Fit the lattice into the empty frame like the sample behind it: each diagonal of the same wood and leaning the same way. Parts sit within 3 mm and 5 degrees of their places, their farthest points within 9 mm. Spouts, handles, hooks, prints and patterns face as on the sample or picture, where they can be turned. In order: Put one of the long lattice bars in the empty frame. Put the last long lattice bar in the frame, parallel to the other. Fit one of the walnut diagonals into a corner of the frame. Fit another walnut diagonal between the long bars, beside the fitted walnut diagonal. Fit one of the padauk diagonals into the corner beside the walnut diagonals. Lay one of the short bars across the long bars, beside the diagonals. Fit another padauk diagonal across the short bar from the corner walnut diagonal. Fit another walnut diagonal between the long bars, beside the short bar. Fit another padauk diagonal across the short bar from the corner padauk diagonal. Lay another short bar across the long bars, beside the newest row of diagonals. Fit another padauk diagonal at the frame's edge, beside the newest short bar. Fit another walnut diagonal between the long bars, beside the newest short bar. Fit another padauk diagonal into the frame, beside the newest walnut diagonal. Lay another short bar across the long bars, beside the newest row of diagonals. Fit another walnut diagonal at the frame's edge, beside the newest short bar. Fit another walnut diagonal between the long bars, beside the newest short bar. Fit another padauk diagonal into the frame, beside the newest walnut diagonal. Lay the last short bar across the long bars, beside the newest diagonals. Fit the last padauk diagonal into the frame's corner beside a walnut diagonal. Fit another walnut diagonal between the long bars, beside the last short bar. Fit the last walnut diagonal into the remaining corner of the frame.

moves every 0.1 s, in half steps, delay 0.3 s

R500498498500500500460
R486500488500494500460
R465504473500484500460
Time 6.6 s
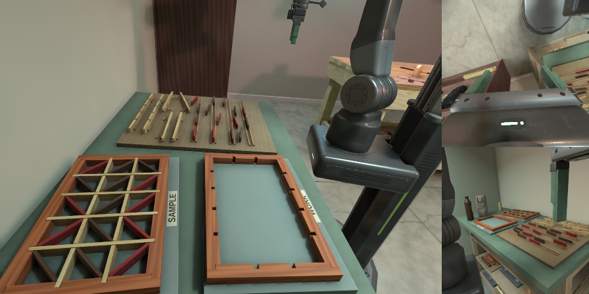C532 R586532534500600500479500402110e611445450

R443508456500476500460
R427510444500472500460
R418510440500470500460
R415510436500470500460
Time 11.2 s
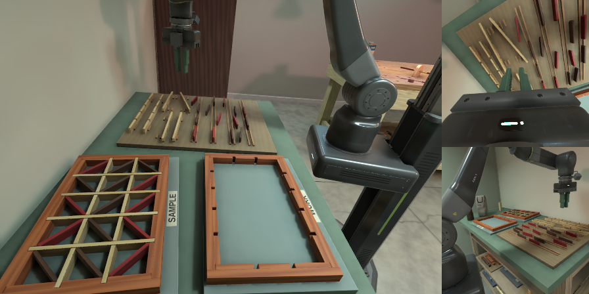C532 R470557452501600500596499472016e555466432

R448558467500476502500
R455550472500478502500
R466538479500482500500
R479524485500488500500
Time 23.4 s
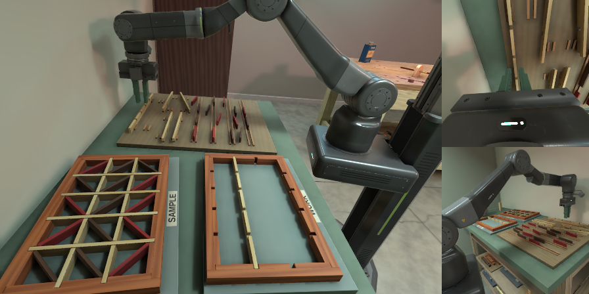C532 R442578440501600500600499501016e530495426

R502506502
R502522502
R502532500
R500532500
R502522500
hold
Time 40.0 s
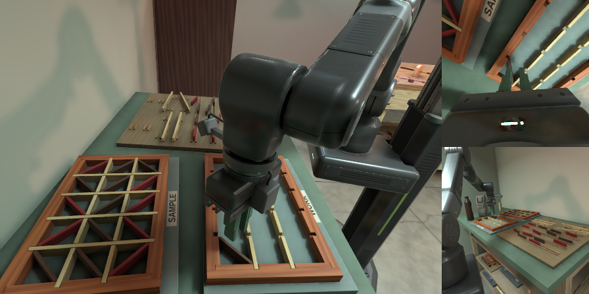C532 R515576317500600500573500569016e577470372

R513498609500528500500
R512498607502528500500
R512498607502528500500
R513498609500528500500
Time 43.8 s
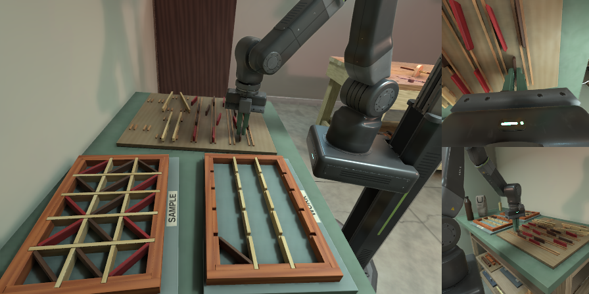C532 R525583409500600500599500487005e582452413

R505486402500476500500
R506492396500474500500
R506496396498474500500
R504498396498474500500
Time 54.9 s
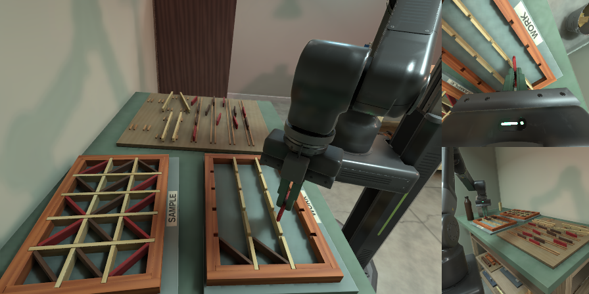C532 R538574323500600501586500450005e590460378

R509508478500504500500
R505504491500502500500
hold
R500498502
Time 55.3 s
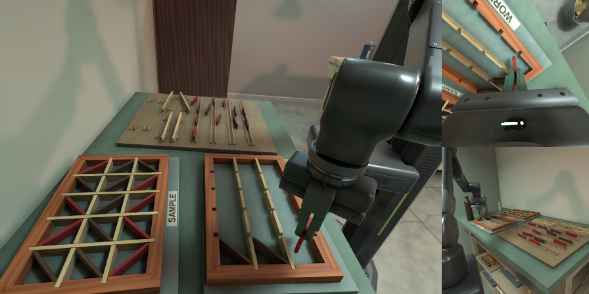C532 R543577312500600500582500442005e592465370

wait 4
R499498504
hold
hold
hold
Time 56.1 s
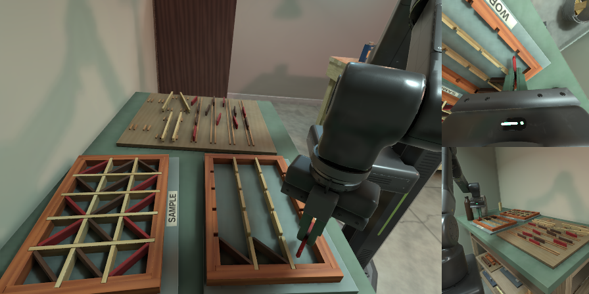C532 R543577311500600500581500442005e592465369

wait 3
R502518502
R502536502
R502538500
R500528498
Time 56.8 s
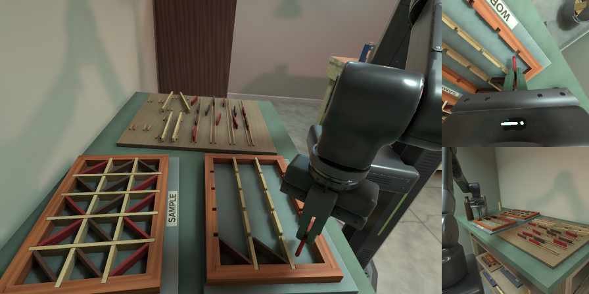C532 R543578311500600500581500442005e592465370

R500514498500504500500
R499502496500508500500
R501502496500514500500
R504502497500518500500
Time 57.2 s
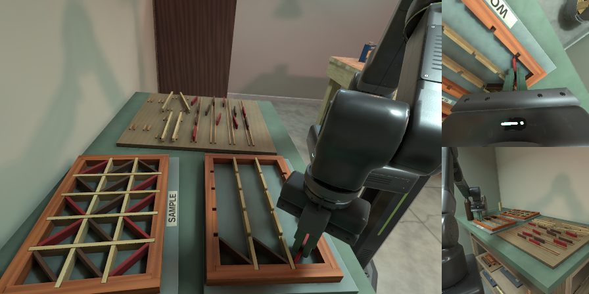C532 R543585311500600500581500442005e590468366

R504504499
R502506502
hold
hold
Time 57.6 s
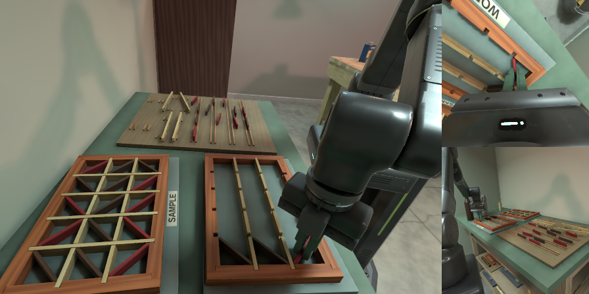C532 R543585310500600500575500434005e590469365

R500504502
R500500502500500500511
hold
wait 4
R500494502
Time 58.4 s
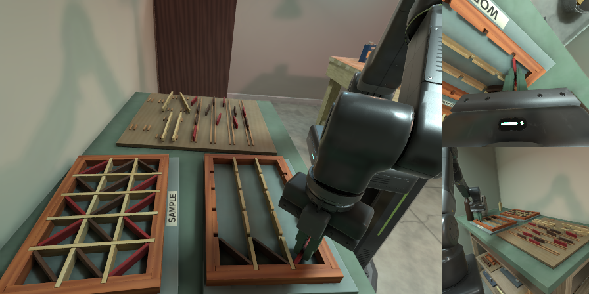C532 R543585310500600500575500433011e590469365

R500476502
R499458504
R485458523498494500500
R470468545500488500500
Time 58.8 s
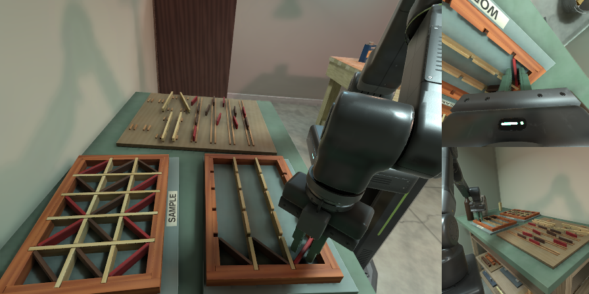C532 R543584310500600501575500433016e590469366

R455478566500484500500
R445486579500482500500
R440492586500482500500
R442496586500484500500
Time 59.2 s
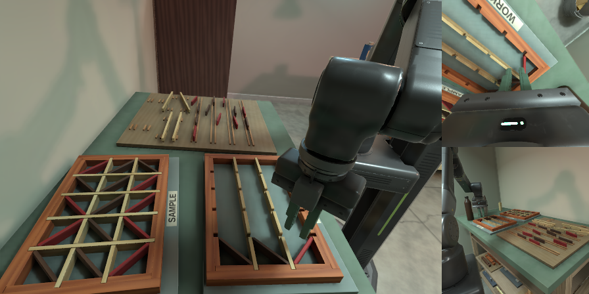C532 R539576317500600500579500438016e591464371

R442498586500484500500
R442498586500482500500
R442500586500482502500
R442500586502482502500
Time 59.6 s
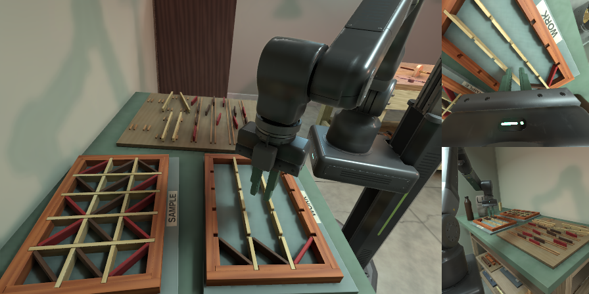C532 R526575335500600500586500449016e585461380

R442498584502482500500
R442498584500482500500
R444500585500482502500
R444498585500482502500
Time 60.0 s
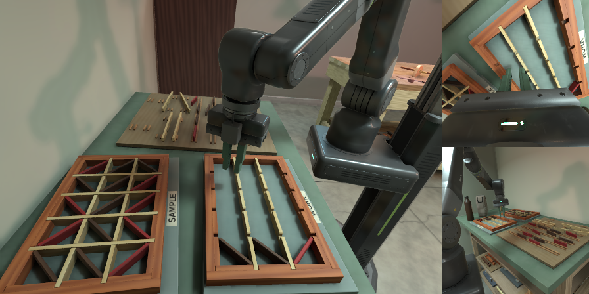C532 R513575354500600500592500462016e579460388

R444498583500484500500
R442498584500484500500
R444498585502482502500
R444498585502482502500
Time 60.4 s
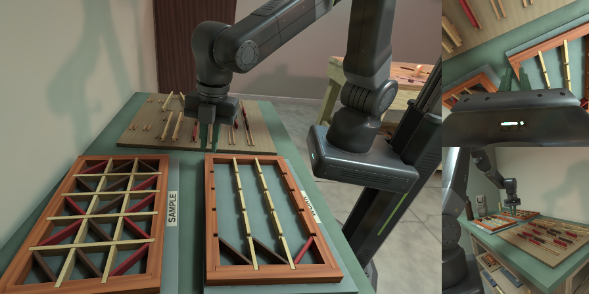C532 R498575375500600499597499476016e569462397

R444502583500482500500
R444502583500482500500
R454504572500484502500
R466506556500486502500
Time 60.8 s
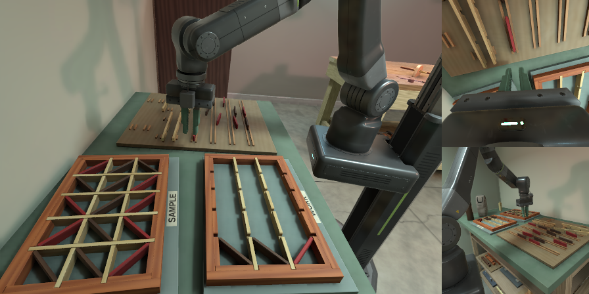C532 R487575391500600500599500488016e563464403

R477508536500490502500
R487506522
R495502509
hold
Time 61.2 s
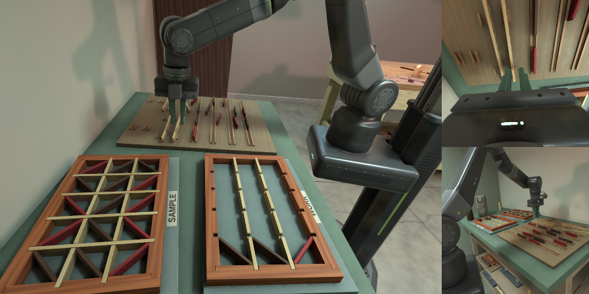C532 R477577405500600500600500500016e556468409

hold
R502498502
hold
hold
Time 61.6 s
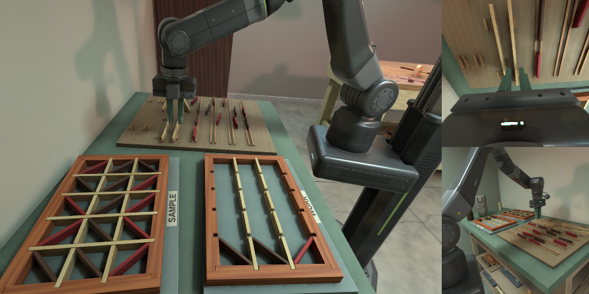C532 R475578407500600500600500501016e554469410

hold
R504498499
hold
hold
R502498502
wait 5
R502514536
R500530565
R501534557
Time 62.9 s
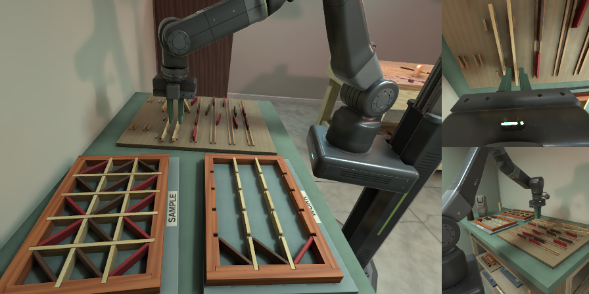C532 R476578407500600500600500501016e554469410

R502528528
R503514508
R502504502
hold
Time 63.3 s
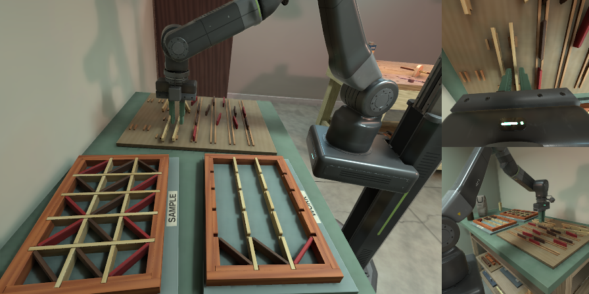C532 R475583416500600500600500501016e551471414

R502498502500500500484
hold
hold
hold
hold
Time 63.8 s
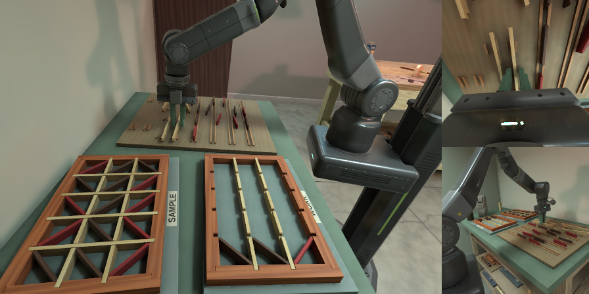C532 R475585417500600500600500501016e550471415

hold
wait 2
R502476500
R504454497500502500500
R515452479502512500500
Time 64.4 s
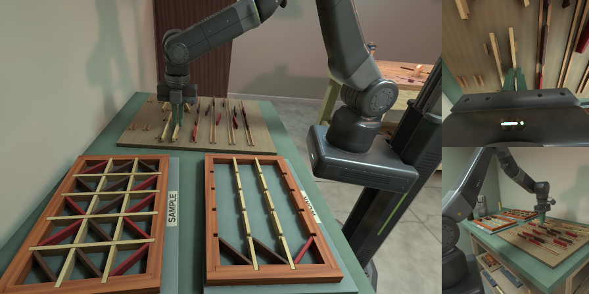C532 R475585417500600500600500501005e550471415

R528464455502524498500
R538474433502532498500
R544482420502534498500
R550492415502536498500
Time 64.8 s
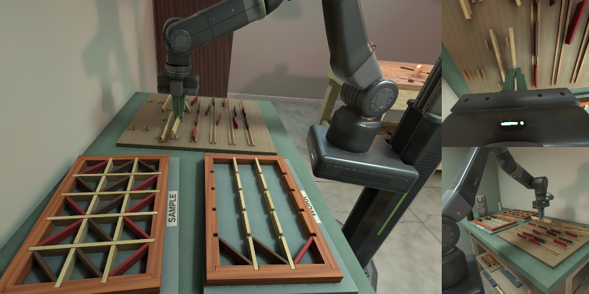C532 R477577414500600501600500494005e554468414

R552496415502536498500
R550498415502536498500
R550498415500536498500
R550498415500536498500
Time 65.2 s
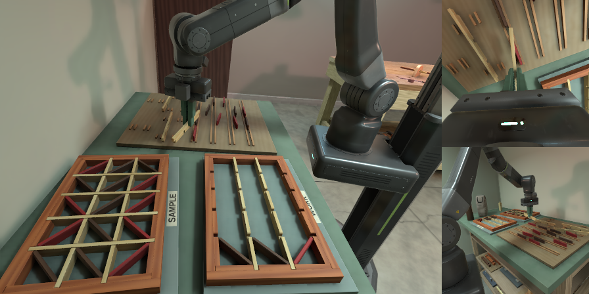C532 R487574396502600502595499468005e561464407

R549498413502538498500
R551498413502538498500
R552498415500536498500
R550498415500536498500
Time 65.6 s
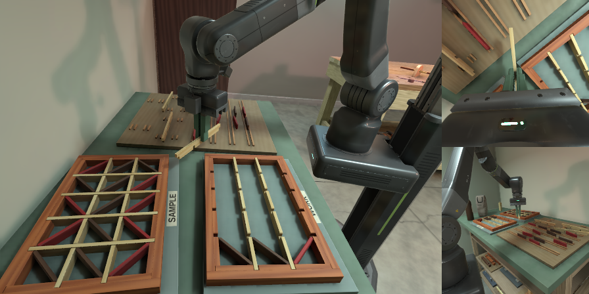C532 R498574377504600503582498443005e568462399

R550498415502536498500
R550498415502536498500
R550498415502536498500
R550498415500536498500
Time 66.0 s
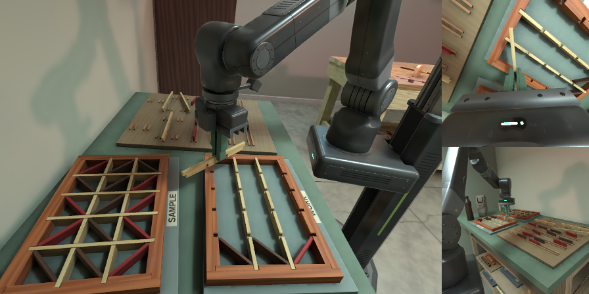C532 R509574357506600503563498422005e573462390

R549500413500536498500
R547500414502536498500
R548502418502536498500
R542506431500534498500
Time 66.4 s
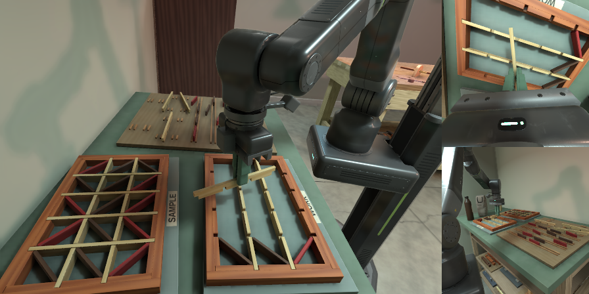C532 R519574338508600502539499408005e578464382

R532508446500530498500
R521508464500520498500
R513506480500510500500
R507502493500504500500
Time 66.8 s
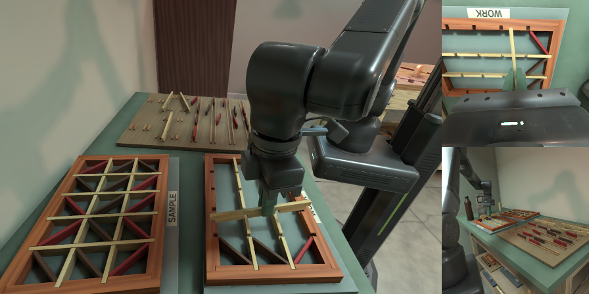C532 R529575321510600501514500401005e582467374

R502500500
hold
hold
hold
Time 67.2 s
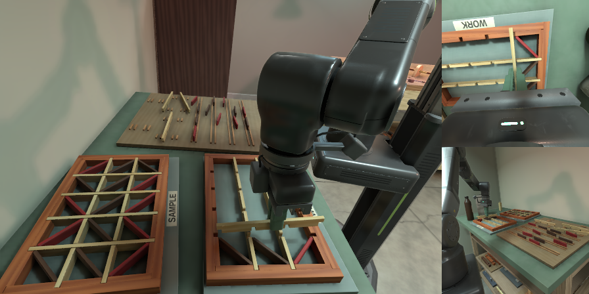C532 R531577317510599501507500400005e582468370

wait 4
R500510500
R500520498
R500518498
R502508500
R502506502
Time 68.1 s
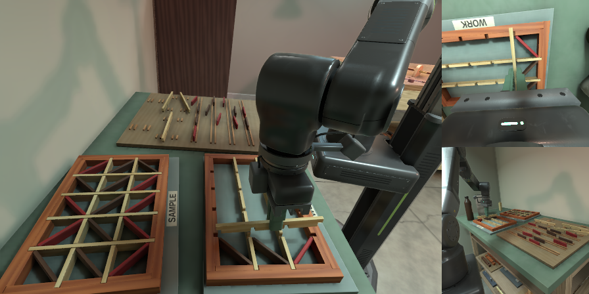C532 R531578317510599501507500400005e582469370

R502510502
R498510502
R494510501500502500500
R496512501498502502500
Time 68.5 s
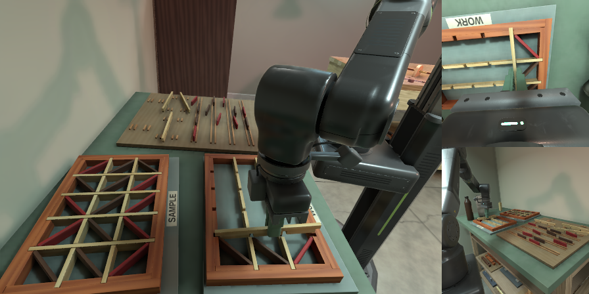C532 R531580316510599501507500400005e581470369

R498514500499500506500
R500516502499500508500
R500518502500500510500
R500520502500500510500
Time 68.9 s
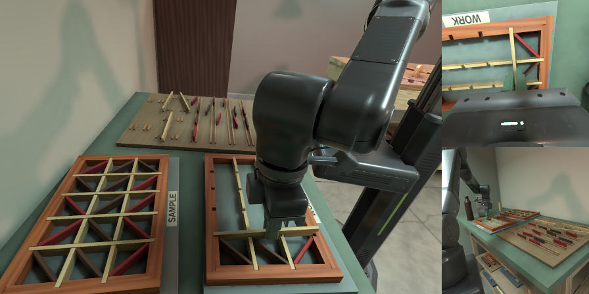C532 R530582316509600500506500400005e581471368

R502522502499500508500
hold
R502514502500500500500
hold
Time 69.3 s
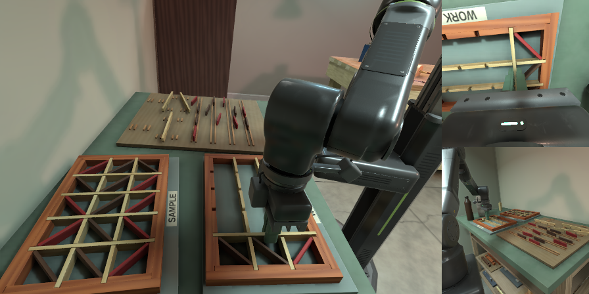C532 R530585316502600500506500400005e582470368

hold
R502506502
R502500502500500500511
hold
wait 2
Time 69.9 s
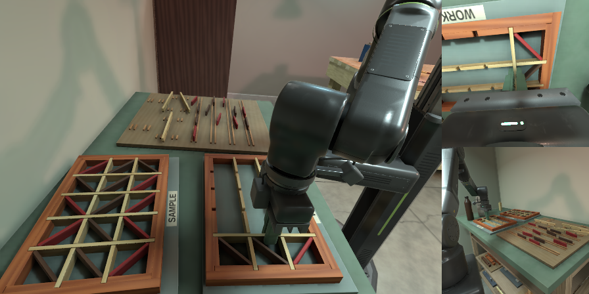C532 R530585316500600500506500400005e583470368

R500494502
R500476502
R499458504500498500500
R491458522500488500500
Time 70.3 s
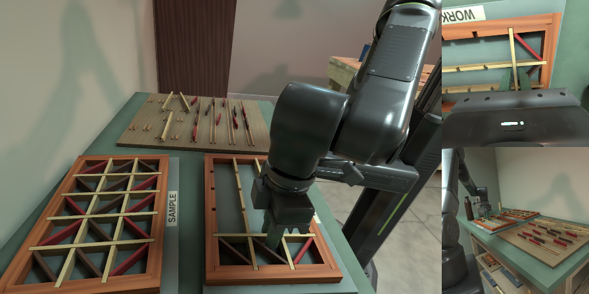C532 R530585316500600500506500400016e583470368

R482468541500476500500
R475478561500468500500
R469486576500464500500
R466492580500462500500
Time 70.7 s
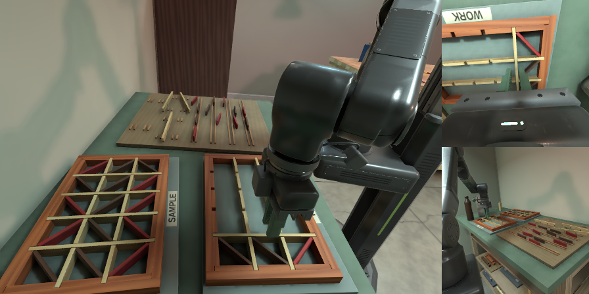C532 R529579318500600500510500401016e585467371

R466496580500464500500
R466498580502464500500
R466498580502462500500
R465498578500462500500
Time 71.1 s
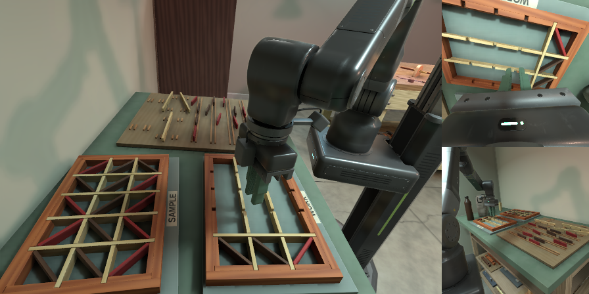C532 R523575333500600500536500407016e582463380

R465498578500464500500
R466500580500464502500
R466498580500462502500
R468498580500462500500
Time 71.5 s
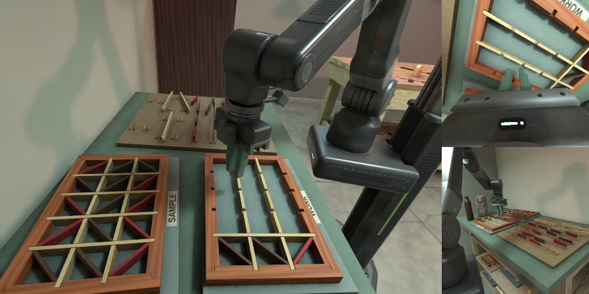C532 R515575350500600500561500421016e579460388

R468498580502464500500
R465498578502464502500
R465498578500464502500
R468500580500462500500
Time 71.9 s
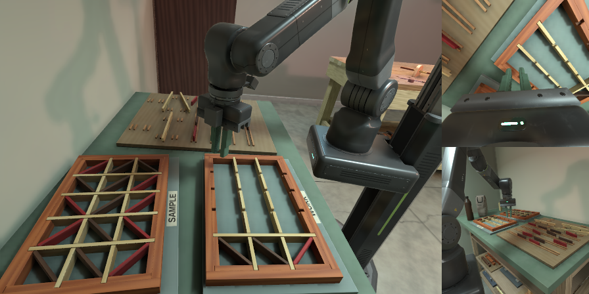C532 R507575368500600499581499441016e575459395

R468500580500462500500
R467502578500464500500
R467502576500464500500
R472506565502466502500
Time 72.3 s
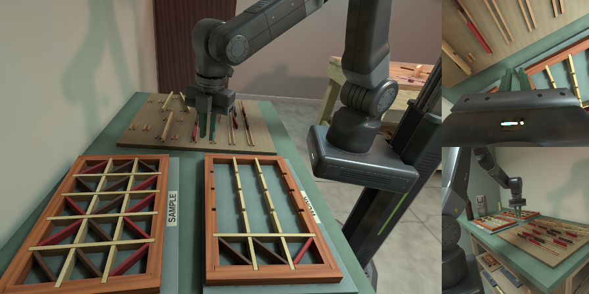C532 R499575385500600500594500466016e570460402

R480508552502470502500
R487506534500480500500
R493504521500490500500
R498502510
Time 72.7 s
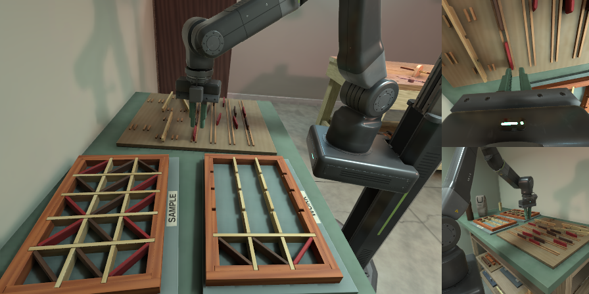C532 R491576401500600500600500492016e565461409

R501500504500498502500
hold
hold
R504514501500502500500
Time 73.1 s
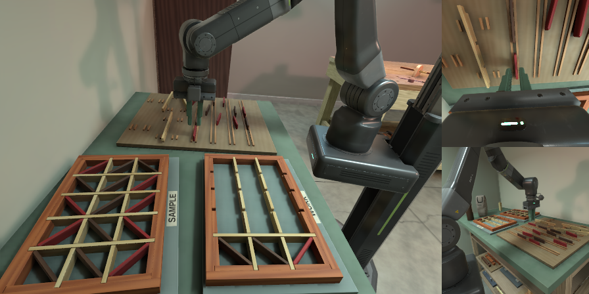C532 R489578406501600500600499503016e563462411

R504528501
R502534502500502500500
R502528502
R504516501
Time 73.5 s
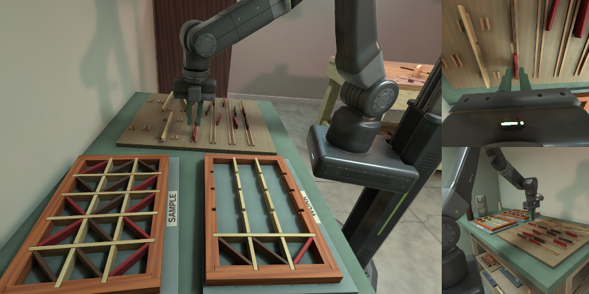C532 R489579407500600500600500503016e562463411

hold
hold
R502498502500500500484
hold
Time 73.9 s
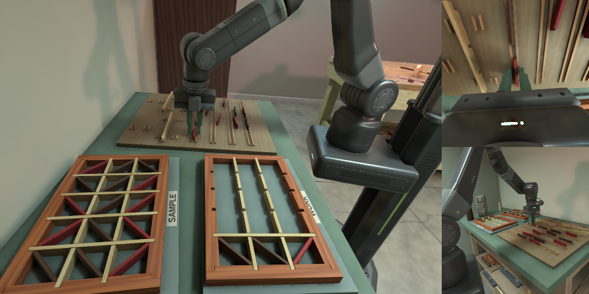C532 R489585407500600500600500502016e559465410

hold
hold
hold
hold
R502494502
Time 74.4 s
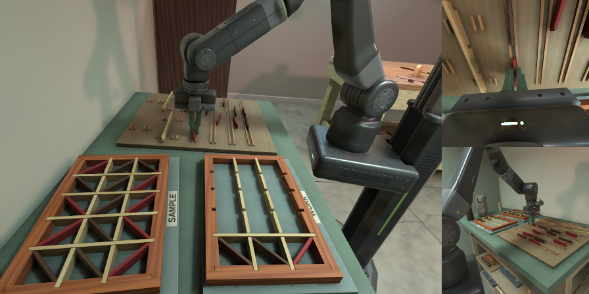C532 R490585407500600500600500502005e559465410

R502476502
R502458498500502500500
R508454474500508500500
R518462447500514500500
R524474421500518500500
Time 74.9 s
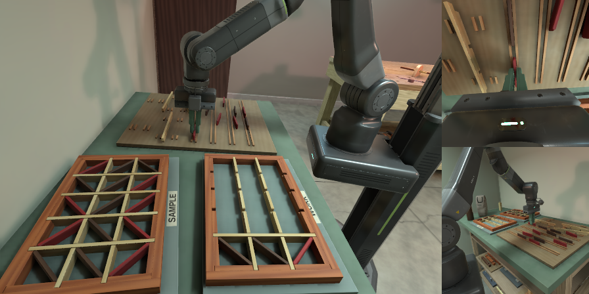C532 R490583407500600500600500502005e560464410

R528484407500520500500
R531492400500520500500
R531496400498522500500
R531496400498522500500
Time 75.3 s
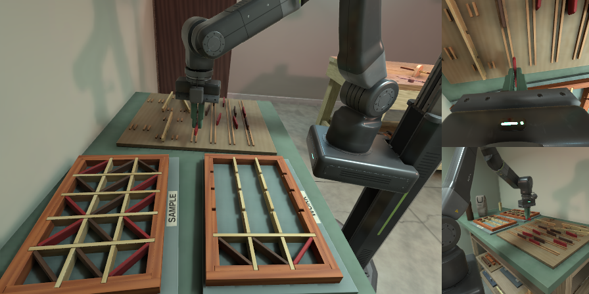C532 R493575396500600500600500492005e566461407

R531498400498520500500
R531498402498520500500
R531498402498522500500
R531498400500522500500
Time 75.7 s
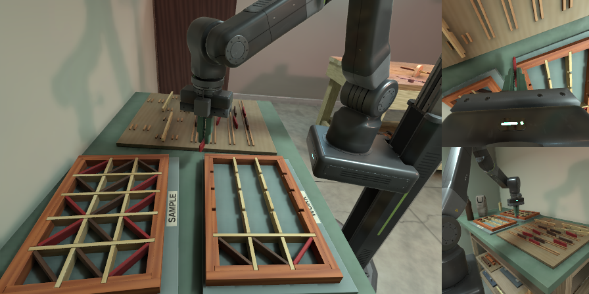C532 R499574374500600500597500476005e571461397

R531500400500520498500
R531502400498520500500
R530502404498520500500
R526506419500520500500
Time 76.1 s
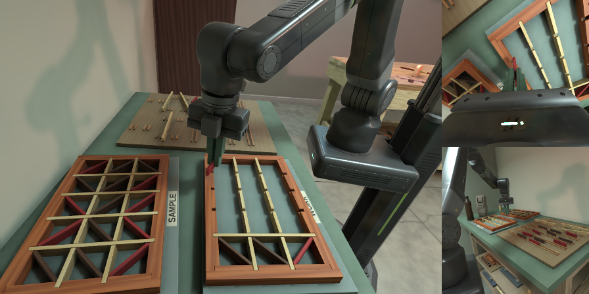C532 R506574351500600501592501460005e574463387

R521510436498518500500
R514510457498512500500
R509508476
R505504491
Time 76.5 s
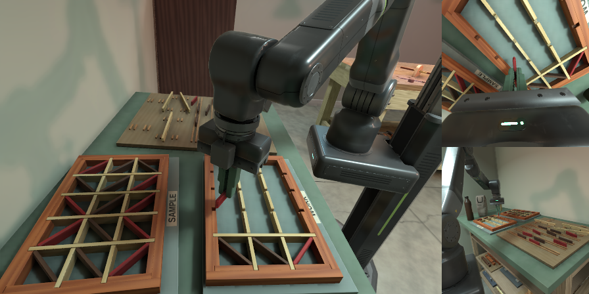C532 R512575330500600501585500447005e576468376

hold
hold
hold
hold
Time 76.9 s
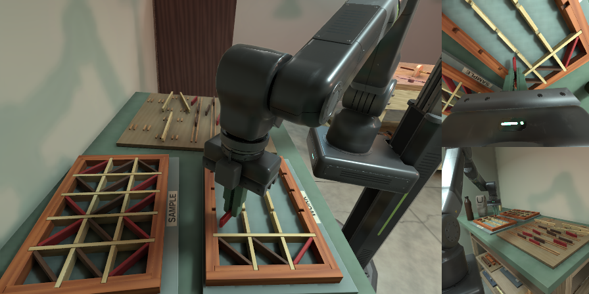C532 R514577323500600500582500442005e576470373

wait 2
R503518504
R503536504500502500500
R500536502
R498526498
